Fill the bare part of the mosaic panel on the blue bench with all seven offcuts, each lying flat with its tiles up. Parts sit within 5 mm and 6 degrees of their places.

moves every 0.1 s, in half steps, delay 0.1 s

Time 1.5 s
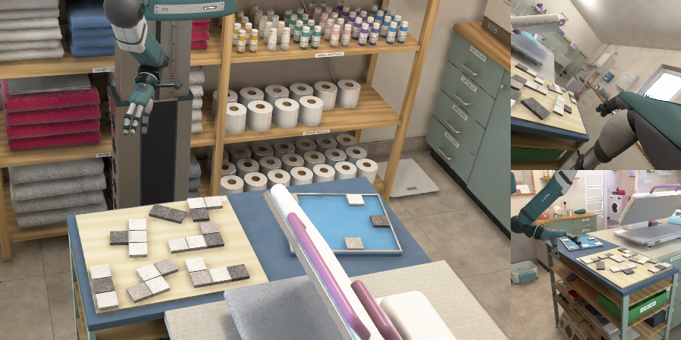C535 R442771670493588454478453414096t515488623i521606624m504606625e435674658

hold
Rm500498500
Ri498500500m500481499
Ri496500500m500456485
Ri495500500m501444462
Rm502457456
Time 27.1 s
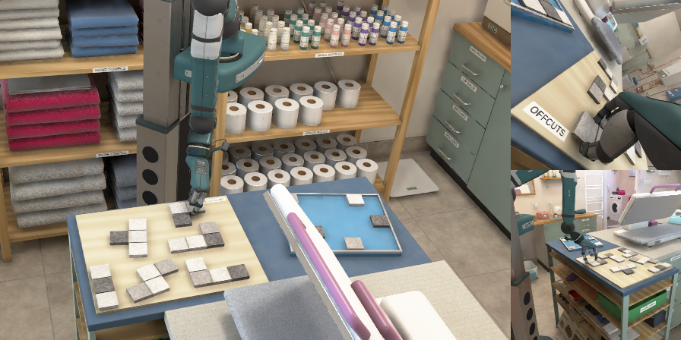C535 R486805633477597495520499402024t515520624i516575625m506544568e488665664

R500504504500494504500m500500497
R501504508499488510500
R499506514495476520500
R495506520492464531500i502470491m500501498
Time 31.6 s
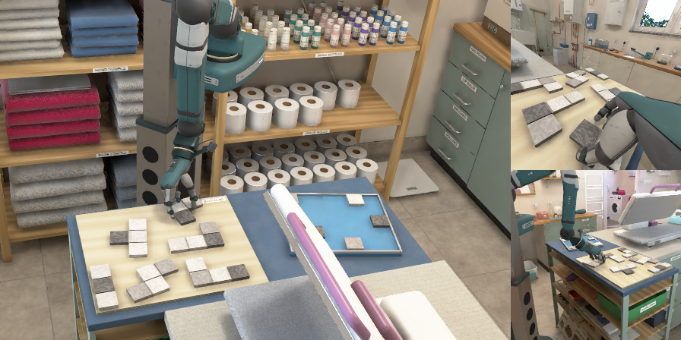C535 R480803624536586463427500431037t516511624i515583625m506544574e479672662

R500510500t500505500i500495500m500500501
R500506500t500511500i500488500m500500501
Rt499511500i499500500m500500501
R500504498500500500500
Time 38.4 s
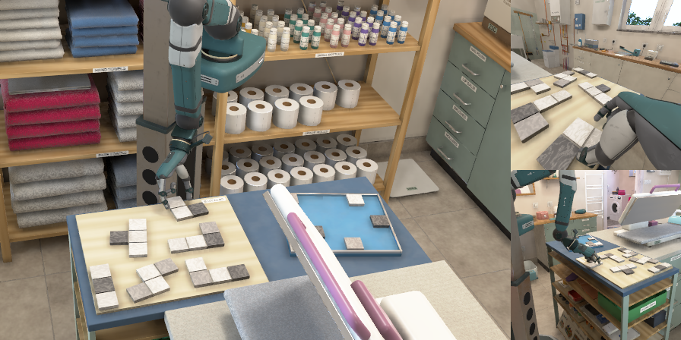C535 R475801632534583457421500438037t515511624i516583625m506544574e475672663

R500516502
R500520500
R500516500t500507500i500493500m500500499
R500512500t500505500i500495500m500500501
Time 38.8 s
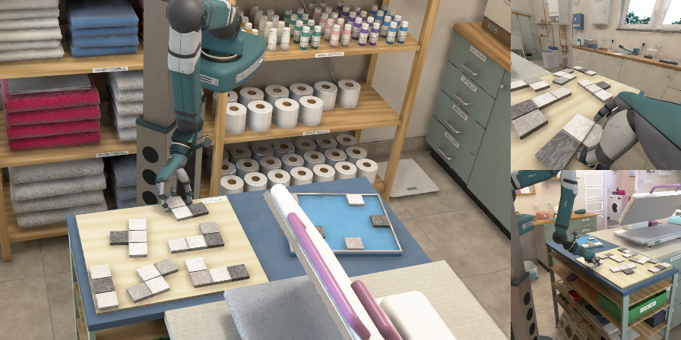C535 R475805633535583456421500439037t515511624i516583625m506544574e474676661

Rt500512500i500488500
Ri499488500m500500501
Rt499511500i499492500
R500504502500500500500t499503499i500494499m500500499
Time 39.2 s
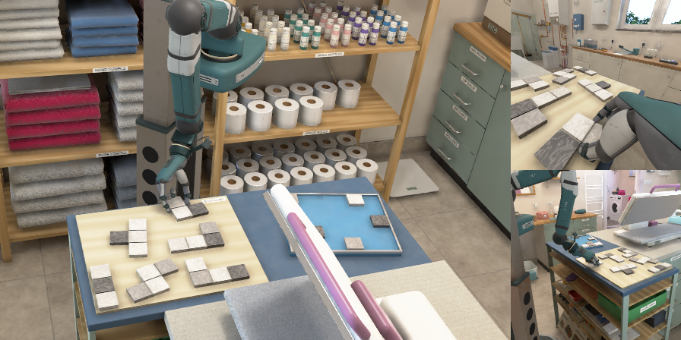C535 R475805633534583455421500439027t516518625i515577626m506544575e474677660

Rt501514497i502484496m500500497
Rt501524493i503473492
Rt501527493i503471492m500500497
R502504500t501529492i503471492m500500497
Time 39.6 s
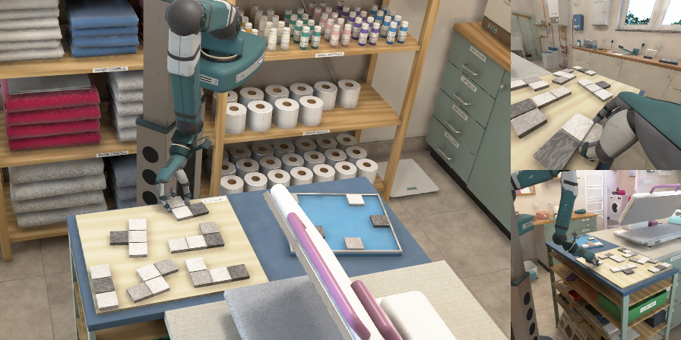C535 R475806633534582455421500439025t517519624i515575625m506544572e474678660

R502502500504498502500m500500497
R502502498508494505500m500500497
R502502494515486511500i504471491m500500497
R503502492521476517500
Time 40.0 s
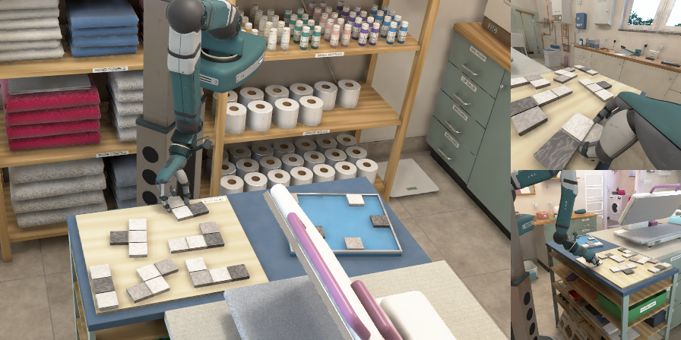C535 R475806633533585459423500436025t516519624i515574625m506544569e474676661

R505500488523468523500m500500497
R507500486524464525500
R507500486522460527500t499529492i503472492m500500497
R507500486518456529500
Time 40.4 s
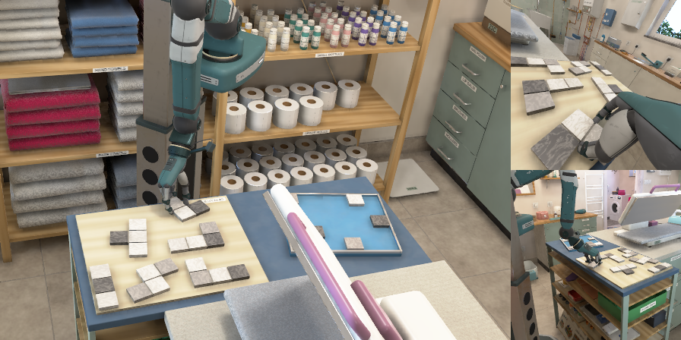C535 R476806631525595481440500420025t518519624i516574625m506544565e476669664

R509502487516456529500
R509502489512460525500m500501499
R506502494507474516500
R502502498500494504500
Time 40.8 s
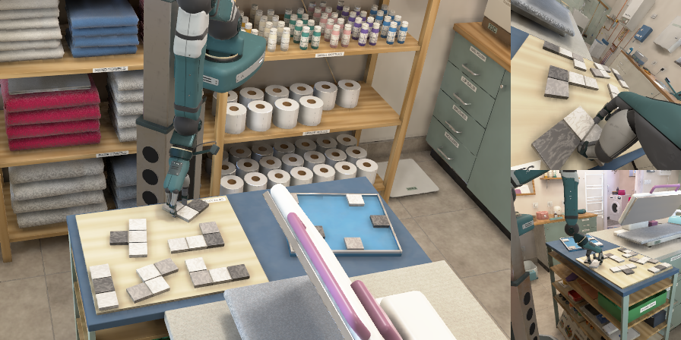C535 R477805629509600497466500406025t518519624i516574625m506544563e479666665

R498504502489530481500
R494502504479558459500
R494490506479554461500
R496476504482536475500
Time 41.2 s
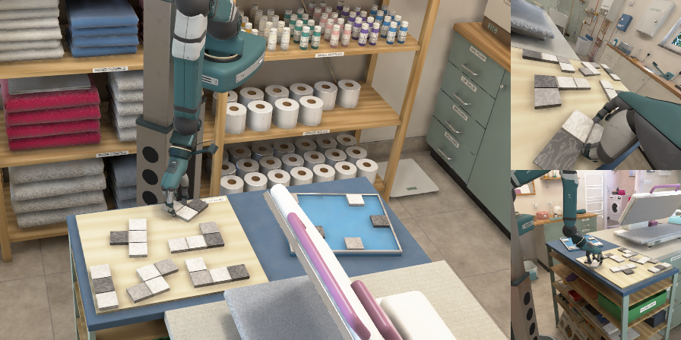C535 R477805629521597487448500415025t511520624i516574625m506545563e478667665

R498462502489518489500t506525494i502474493m500500499
R504456500496504496500t505517496i501482496
R524468496500494500500t505519496i501481496
R548488493500488500500t504522495i502478495
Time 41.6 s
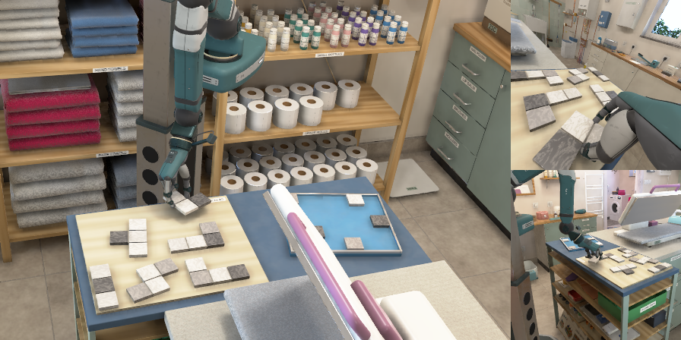C535 R477797629529592475435500424025t514519624i516574625m506545562e478663667

R577498487500480500500t504525494i503475494
R605500483500472500500t504528493i503472492
R621498482500468500500t504529492i503471491
R627498480500468498500
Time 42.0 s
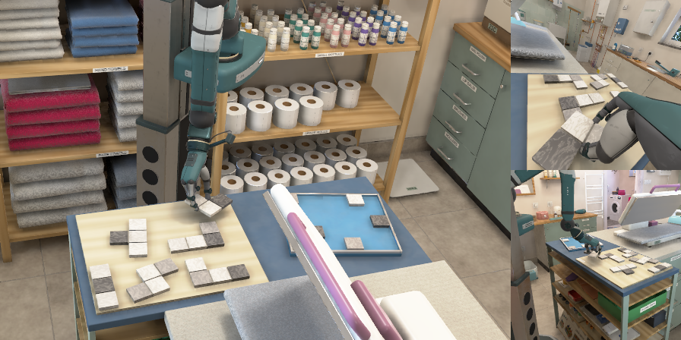C535 R492797627532593480447500415025t514519624i516574626m506545562e488661667

R629498480500468498500t504529492
R631500482500468498500
R631500480500470498500
R633500479500472498500
